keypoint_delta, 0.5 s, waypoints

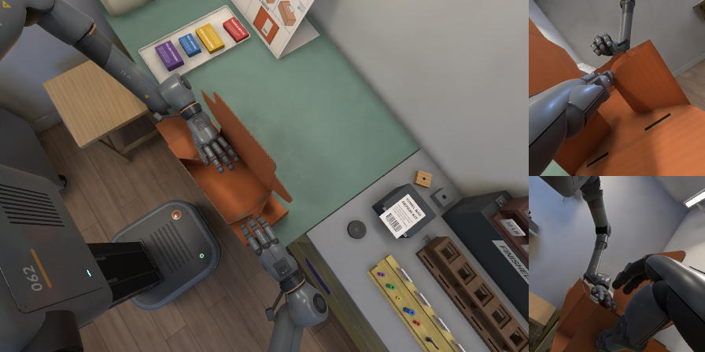R 11 720 11, -44 62 65, -34 -78 52, 68, tips 18 5 124, 27 87 125, 6 92 124, -16 86 121. L -116 812 257, 26 88 -40, -56 48 68, 26, tips 53 -105 74, 33 -142 97, 6 -153 101, -22 -145 96. Base. Camera 1595, 5 97 23, 100 -6 0

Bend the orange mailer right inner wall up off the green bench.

R496495544493486510505511492t499508500i500495500m500494500r500499500 L497512501493502502498498496t506502499i500500500m500499500r501502501 B500500499
